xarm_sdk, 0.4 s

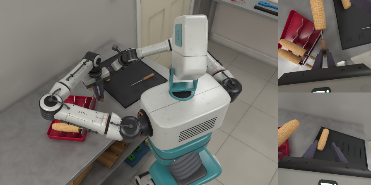R 637 124 104, 61 33 -72, 47 -88 -1, 61. L 419 256 130, 0 0 -100, 16 -99 0, 15. Base. Camera -488 435 1134, 62 -28 -73, -42 -91 -2
right.set_servo_cartesian([636.6, 124.1, 104.4, -179.6, -43.9, 27.5])
right.set_gripper_position(406)
left.set_servo_cartesian([419.0, 256.4, 129.7, 180.0, 0.3, 9.0])
left.set_gripper_position(101)
base.move(0.0, 0.0, 0.0)

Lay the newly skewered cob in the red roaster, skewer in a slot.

right.set_servo_cartesian([661.4, 149.5, 87.0, -179.8, -44.9, 18.3])
left.set_servo_cartesian([393.3, 258.3, 112.0, 179.6, 0.4, 46.7])
left.set_gripper_position(1)
